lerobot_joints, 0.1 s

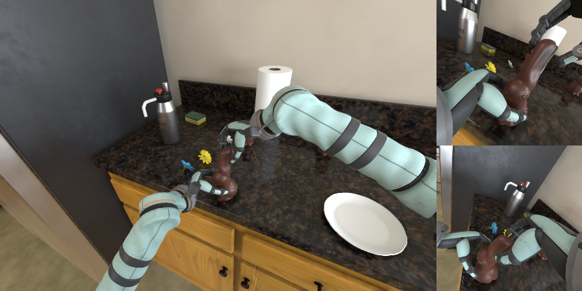R joints 88 31 -50 85 96 -72 54, 544 99 1071, -13 35 -93, 74 65 14, 39, tips 13 13 104, 18 65 105, 4 64 105. L joints 22 17 -10 126 34 -74 106, 535 115 969, 47 -78 -42, -85 -52 0, 63, tips 13 -4 105, 17 -85 106, 4 -74 105. Torso joints 221. Camera 165 22 1362, 80 21 -57, 23 -97 -4
{"right_j1.pos": 88.2, "right_j2.pos": 30.5, "right_j3.pos": -50.3, "right_j4.pos": 85.1, "right_j5.pos": 96.0, "right_j6.pos": -71.7, "right_j7.pos": 53.8, "right_grip.pos": 49, "right_thumb_x.pos": 12.9, "right_thumb_y.pos": 12.6, "right_thumb_z.pos": 104.5, "right_index_x.pos": 17.7, "right_index_y.pos": 64.8, "right_index_z.pos": 105.4, "right_middle_x.pos": 3.6, "right_middle_y.pos": 64.5, "right_middle_z.pos": 105.4, "left_j1.pos": 22.3, "left_j2.pos": 17.3, "left_j3.pos": -10.3, "left_j4.pos": 126.0, "left_j5.pos": 33.6, "left_j6.pos": -74.5, "left_j7.pos": 106.0, "left_grip.pos": 79, "left_thumb_x.pos": 12.7, "left_thumb_y.pos": -3.9, "left_thumb_z.pos": 104.7, "left_index_x.pos": 17.5, "left_index_y.pos": -85.2, "left_index_z.pos": 105.5, "left_middle_x.pos": 3.6, "left_middle_y.pos": -74.4, "left_middle_z.pos": 105.4, "t1.pos": 220.7}

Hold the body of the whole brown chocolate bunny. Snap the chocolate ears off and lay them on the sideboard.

{"right_j1.pos": 87.7, "right_j2.pos": 30.1, "right_j3.pos": -50.5, "right_j4.pos": 84.9, "right_j5.pos": 95.6, "right_j6.pos": -71.3, "right_j7.pos": 53.2, "right_grip.pos": 39, "right_thumb_x.pos": 12.9, "right_thumb_y.pos": 16.6, "right_thumb_z.pos": 104.5, "right_index_x.pos": 17.7, "right_index_y.pos": 59.8, "right_index_z.pos": 105.4, "right_middle_x.pos": 3.6, "right_middle_y.pos": 59.5, "right_middle_z.pos": 105.4, "left_j1.pos": 22.7, "left_j2.pos": 16.6, "left_j3.pos": -10.9, "left_j4.pos": 124.9, "left_j5.pos": 32.4, "left_j6.pos": -73.7, "left_j7.pos": 105.8, "left_grip.pos": 73, "left_thumb_x.pos": 12.7, "left_thumb_y.pos": -7.9, "left_thumb_z.pos": 104.7, "left_index_x.pos": 17.4, "left_index_y.pos": -86.9, "left_index_z.pos": 105.1, "left_middle_x.pos": 3.6, "left_middle_y.pos": -69.4, "left_middle_z.pos": 105.4, "t1.pos": 220.8}
